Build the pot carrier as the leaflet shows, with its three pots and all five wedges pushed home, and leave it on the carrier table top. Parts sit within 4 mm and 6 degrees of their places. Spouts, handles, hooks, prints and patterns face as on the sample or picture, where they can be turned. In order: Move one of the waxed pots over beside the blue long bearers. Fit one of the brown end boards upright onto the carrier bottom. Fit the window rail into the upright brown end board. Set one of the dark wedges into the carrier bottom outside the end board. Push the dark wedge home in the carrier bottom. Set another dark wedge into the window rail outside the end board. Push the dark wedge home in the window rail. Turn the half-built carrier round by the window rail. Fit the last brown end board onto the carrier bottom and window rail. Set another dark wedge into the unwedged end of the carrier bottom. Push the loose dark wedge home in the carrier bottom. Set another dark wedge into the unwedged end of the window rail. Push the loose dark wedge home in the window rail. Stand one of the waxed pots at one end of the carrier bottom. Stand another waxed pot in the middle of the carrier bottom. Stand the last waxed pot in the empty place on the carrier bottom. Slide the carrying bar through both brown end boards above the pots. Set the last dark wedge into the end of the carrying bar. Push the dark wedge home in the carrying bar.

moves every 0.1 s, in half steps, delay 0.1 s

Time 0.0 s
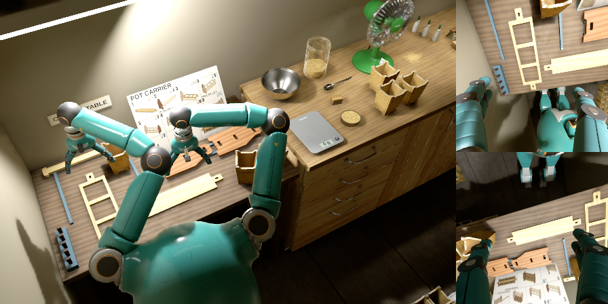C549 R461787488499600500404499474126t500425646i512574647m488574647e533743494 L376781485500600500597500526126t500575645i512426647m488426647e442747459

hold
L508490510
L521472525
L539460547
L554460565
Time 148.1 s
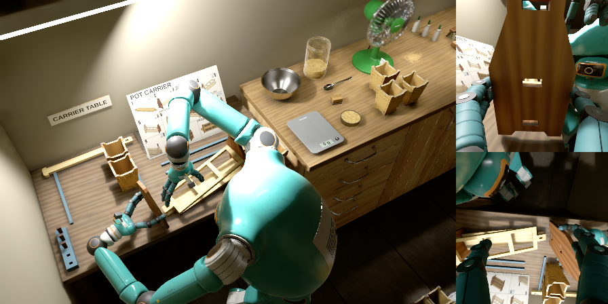C549 R456802474497600504423501436126t500425645i512574646m488574647e459755545 L422833477576488564565500424119t500568646i512432647m488432647e431846388

R487510528496446494500
R487512530496446494500 L500500500
R487512530496448494500e507522530
R487512528498448494500e513506528
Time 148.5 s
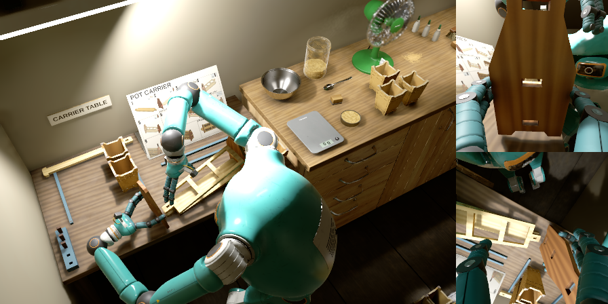C549 R453804481501600500454501411126t500425645i512574646m488574647e459763552 L422833477576488564565500424119t500568646i512432647m488432647e431846388

R487514526498448494500e509512524
R487516528498448494500e504520520
R487518528500446494500e506514520
R489518528500446494500e508508518
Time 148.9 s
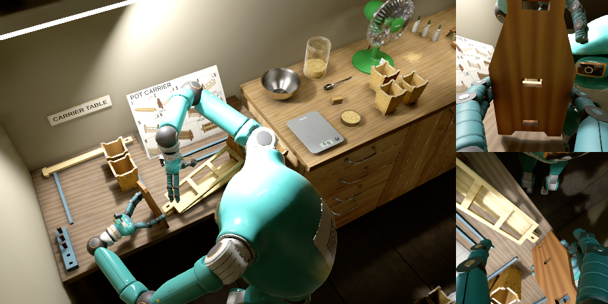C549 R450807487505600500491500400126t500425645i512574646m488574647e461766558 L422833477576488564565500424119t500568646i512432647m488432647e432846388

R489522526500448492500e506508514
R491526526502448492500e506504512
R491530526502450494500e504510512
R493534524502454496500e500518510
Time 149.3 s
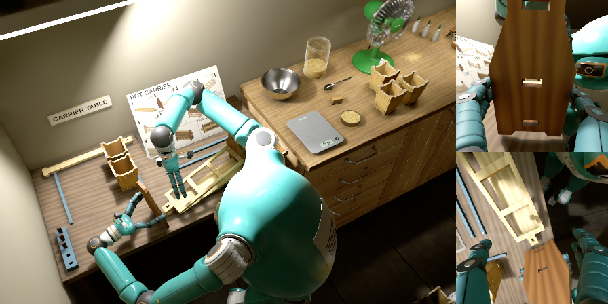C549 R448812493510599503531500405126t500425645i512574646m488574647e462768561 L422833477576488564565500424119t500568646i512432647m488432647e431846388

R497540520502460496500e500516508
R498542516502466496500e502508506
R502546510502476498500e498514506
R504544506502484500500e498516504
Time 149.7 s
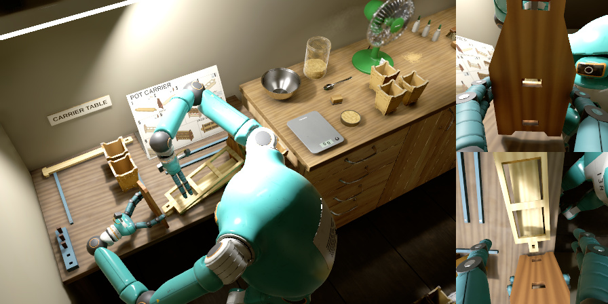C549 R447821498512599508558499419126t500425645i512574646m488574647e463771563 L422833477576488564565500424119t500568646i512432647m488432647e431846388

R504536506
R504530504500498500500
R502516502
hold
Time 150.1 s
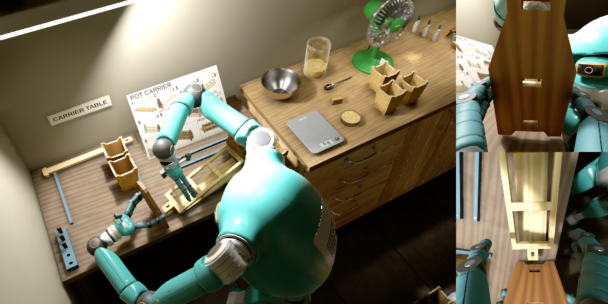C549 R448829499512599510564500423126t500425645i512574646m488574647e462775564 L422833477576488564565500424119t500568646i512432647m488432647e431846388

hold
hold
R504528504504502494500
R506556508506504490500
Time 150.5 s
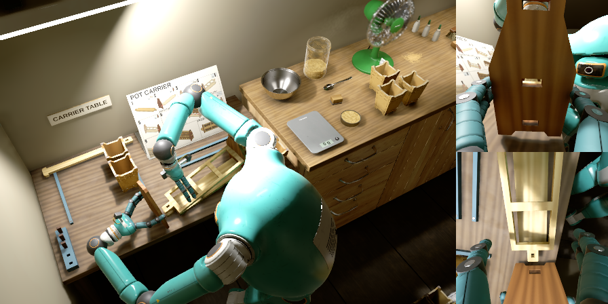C549 R448830499512599510564500423126t500425645i512574646m488574647e462775564 L422833477576488564565500424119t500568646i512432647m488432647e431846388

R506556508504504492500
R506540504
R506532504
R504528504
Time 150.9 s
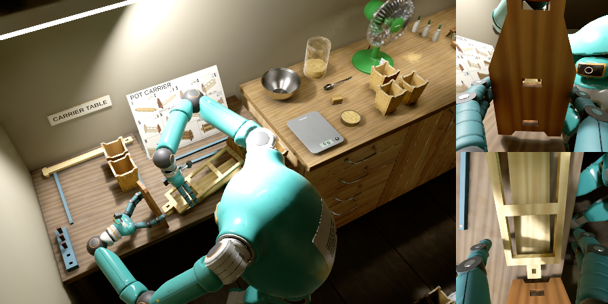C549 R449841501517598512562499422126t500425645i512574646m488574647e461781564 L422833477576488564565500424119t500568646i512432647m488432647e431846388

R504520504
R502514502
hold
hold
